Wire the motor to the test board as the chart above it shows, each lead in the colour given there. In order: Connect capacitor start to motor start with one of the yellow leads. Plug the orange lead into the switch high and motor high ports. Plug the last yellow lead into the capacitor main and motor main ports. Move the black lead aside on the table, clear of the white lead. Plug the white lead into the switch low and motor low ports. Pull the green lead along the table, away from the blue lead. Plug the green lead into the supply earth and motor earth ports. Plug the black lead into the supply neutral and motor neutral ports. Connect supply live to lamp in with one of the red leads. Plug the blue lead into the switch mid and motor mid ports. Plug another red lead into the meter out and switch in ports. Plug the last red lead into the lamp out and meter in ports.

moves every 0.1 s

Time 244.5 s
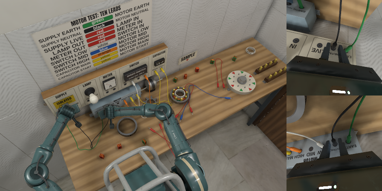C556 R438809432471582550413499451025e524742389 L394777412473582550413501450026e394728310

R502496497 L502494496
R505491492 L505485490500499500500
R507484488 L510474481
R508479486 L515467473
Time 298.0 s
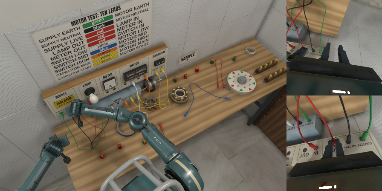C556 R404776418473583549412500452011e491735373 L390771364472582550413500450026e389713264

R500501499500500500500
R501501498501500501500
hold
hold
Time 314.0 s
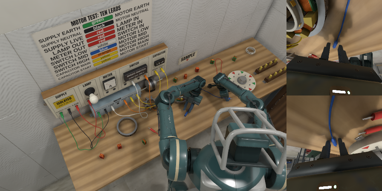C556 R641821464546588493515500599025e644751402 L568818435476588459586500449026e526747411

L501504498
L500504497500498500500
L499505496
L499505496
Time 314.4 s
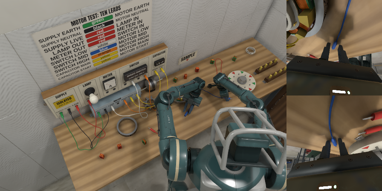C556 R640821464546588493515500599025e644751402 L568820433477588459587500451026e525748411

L499504497
L498504497
L498504496
L498504496
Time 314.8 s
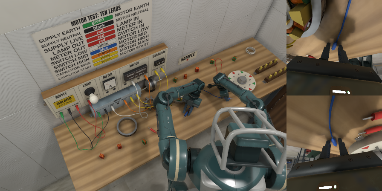C556 R640821464546588493515500599025e644751402 L567821432477588459587500451026e524749411

L498504496
L498504496
L498503496
L500500500
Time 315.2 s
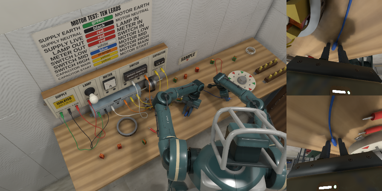C556 R641821464546588493515500599025e644751402 L567822431477588459587500451026e522749411

hold
L501500501500500500500
hold
L500500500
hold
R500500500500500500474 L500500500500500500474
hold
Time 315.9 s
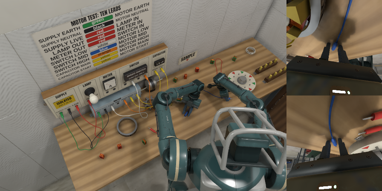C556 R641821464546588493515500599021e644751402 L567822431477588459587500451025e522749411

hold
hold
hold
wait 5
R500496500 L500496500
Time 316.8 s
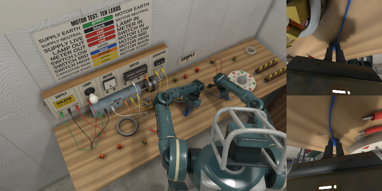C556 R641821464546588493515500599011e644751402 L567822431477588459587500451011e522749411

R500486500 L500486500
R500472500 L500472500500499500500
R499459500500499500500 L500459500500497500500
R499450499500497500500 L500450501500493500500e493474498
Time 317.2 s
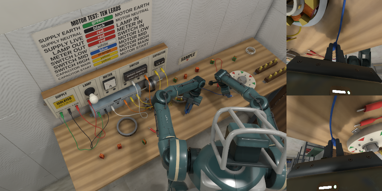C556 R640811464546588493515500599011e647744402 L567811431478588459588500453011e520744410

R498447499500495500500 L500447502500488500500e491473496
R497448499499493500500 L501447502499484500500e493476496
R496449499499491500500 L501447503499481500500e493477495
R495448499500490500500 L501447505500479500500e493477494
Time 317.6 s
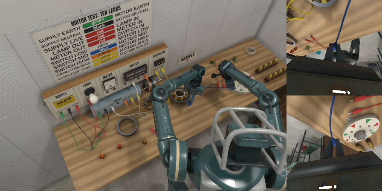C556 R639788463547588498504500600011e650730400 L567788433488588455597500474011e517733409

R495449499500490500500 L501448505500477500500e492479493
R494453500500489500500 L501452506500474499500e491480493
R494461500499487500500 L501461507499472499500e491483493
R494469499499486500500 L502469507499471500500
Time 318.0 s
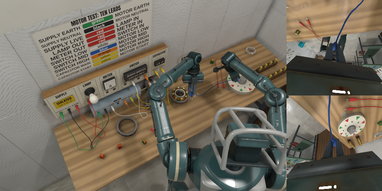C556 R636768463546588506487500599011e651719396 L568768435506588453599499511011e513724406

R493476499500486500500 L502476508500470500500
R493481499500486500500e504484493 L502481508500470500500
R493485499500486500500 L501485509500469500500
R493488499500487500500 L501487509500470500500
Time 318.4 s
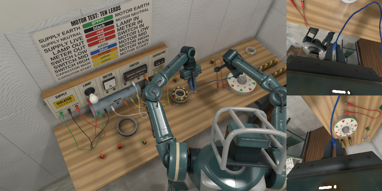C556 R633759463544588516466500594011e653712393 L568759439525588460584500554011e507721403

R493491499500487500500 L501489510500470499500e482492490
R492492499500486500500 L500491510500470499500e482491489
R492493499500486500500 L500493510500469500500e482492489
R492494499500486500500 L500494511500470500500e484493489
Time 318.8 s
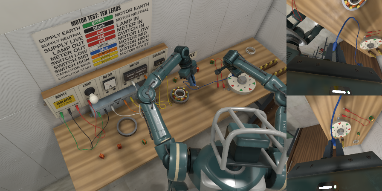C556 R630755462540588525448500585011e656709391 L568755443540588475552500585012e500718398

R493496499500486500500 L500495511500470500500e485493489
R493497499500486500500 L499497511500470500500e485493488
R492497499500486500500 L499497511500470500500e487492488
R492497498499486501500 L498498511500470499500e489491488
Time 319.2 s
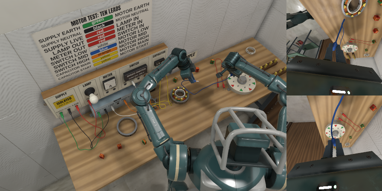C556 R627754462535588533431500572011e660708389 L568753448547588495510500599012e494714393

R492498498499487501500 L498498511500469500500
R492499499500487500500 L498498511500469500500
R492499499500486500500 L497498511500470500500
R492498498500486500500 L496498511500470500500e500484490
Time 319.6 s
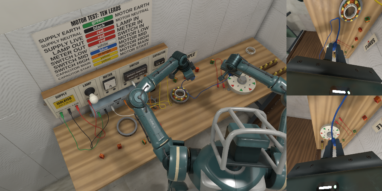C556 R623753461527588539418500557011e663708388 L567753452544588516465500594012e491710389

R492498498500486500500 L496497510500470500500e504481490
R492498498500486500500 L497497510500470500500e508481491
R492499498500486500500 L496498510500470500500e511482492
R492499499499487500500 L495498510500470500500e510487496
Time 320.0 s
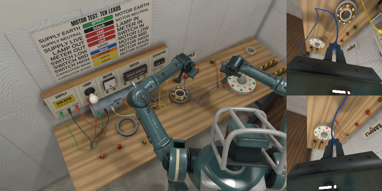C556 R620752460518588544408500538011e667708387 L565752457533588534428500570012e494702385

R492499498499486501500 L495498510500470499500e512489498
R491498498500486501500 L495498509500469500500e513492501
R492498498500486500500 L495498508500469500500e516493503
R493498498500487500500 L495498508500472500500e515495505
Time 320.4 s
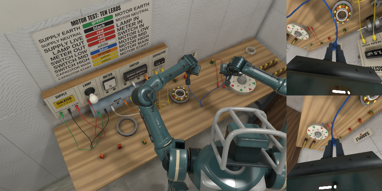C556 R616751459509588546402500519011e670708387 L563751461515588545405500531012e500698385

R494499498500490500500 L496499507500478500500e512498505
R496499499500494500500 L497499504500485500500
R498500500500497500500 L498500501500493500500
R499500500 L499499500500498500500
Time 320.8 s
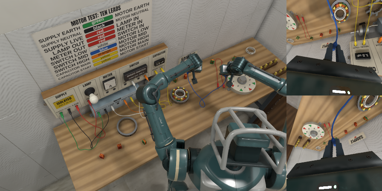C556 R614751459504588547400500508011e671709386 L562750463504588547400500508012e504697386

L500500500
hold
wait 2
R501500500
hold
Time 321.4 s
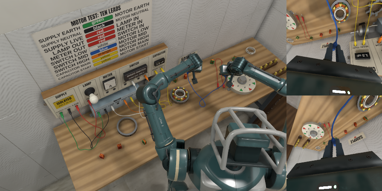C556 R614751459504588547400500508011e671709386 L562750463504588547400500508012e504697387

hold
hold
B500500503
B499502514
B498504531
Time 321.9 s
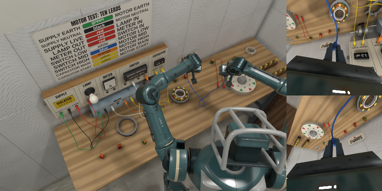C556 R613751459503588547400500506011e670709387 L560750462503588547400500506012e502697385

B496506548
B495507559
B495508564
B495508562
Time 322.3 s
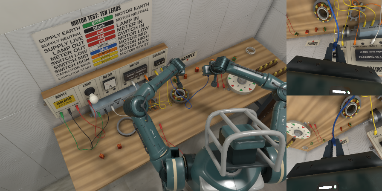C556 R586751460495588547400500490011e654709398 L533750454495588547401500490012e489697369

B496507553
B497505538
B499502520
B499501511
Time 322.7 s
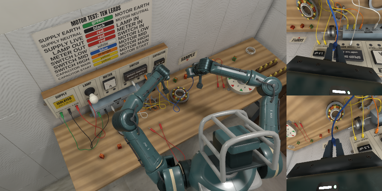C556 R566751457490588546402500478011e641709405 L514750445490588546402500478012e481698355

B499502518
B499505536
B499508552
B498509562
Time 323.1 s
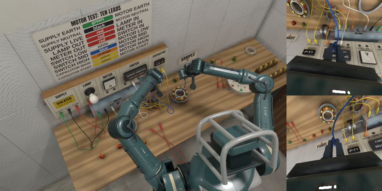C556 R551751454485588545405500469011e631709409 L500750438485588545405500469012e476697345

B497509564
B497508559
B498506548
B499504532
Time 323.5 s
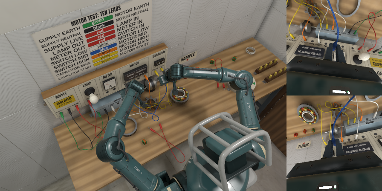C556 R523751445478588542412500453011e610709414 L477750419478588542412500453012e469698324

B500502514
hold
hold
hold
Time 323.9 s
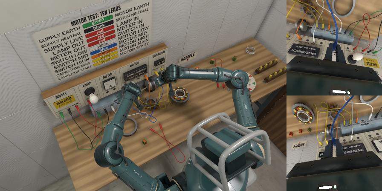C556 R520751443477588541413500451011e607709415 L474750417477588541413500451012e468697321

hold
hold
hold
hold
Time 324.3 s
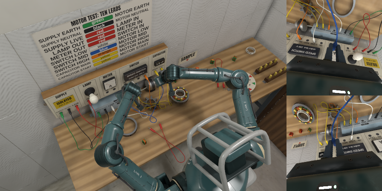C556 R520751443477588541413500451011e607709415 L474750417477588541413500451012e468697321

hold
hold
hold
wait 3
R489500498 L497506497
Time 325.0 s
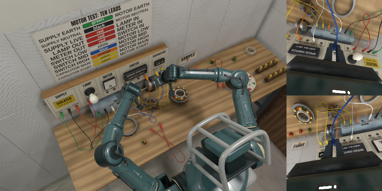C556 R519751443477588541413500451011e607709415 L474751417477588541413500451012e468697321

R478500496 L494514495500499500500
R472504501 L492530499e487517503
R472509509500501501500 L492543507
R475512516 L494550513499500499500
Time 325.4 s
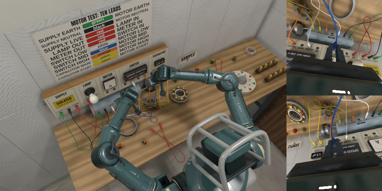C556 R508753445477588541413499452011e596711413 L471765418477588540414500450012e464703322

R480513518 L495550516
R483515518 L496549516e494529521
R484518518 L495549517501500500500e495530521
R486521518 L493548519e500526521
